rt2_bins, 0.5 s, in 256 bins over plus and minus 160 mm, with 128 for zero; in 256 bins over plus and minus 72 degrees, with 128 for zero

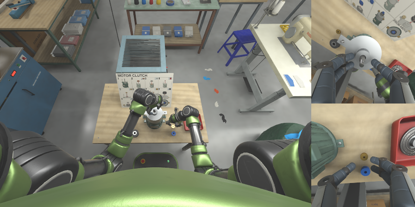R 380 -135 809, -1 0 -100, 1 -100 0, 34, tips 0 -26 145, 12 25 146, -12 25 146. L 430 6 969, 0 4 -100, 51 -86 -3, 39, tips 0 27 146, 12 -29 147, -12 -28 146. Base. Head 0 63. Camera 95 0 1714, 45 0 -89, 0 -100 0

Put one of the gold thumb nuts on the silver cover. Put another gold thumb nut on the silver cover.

0 128 128 128 128 128 128 185 128 128 128 128 128 128 128 128 128 120 179 157 127 128 128 209 128 119 126 128 134 127 128 134 127 128 128 128 128 128
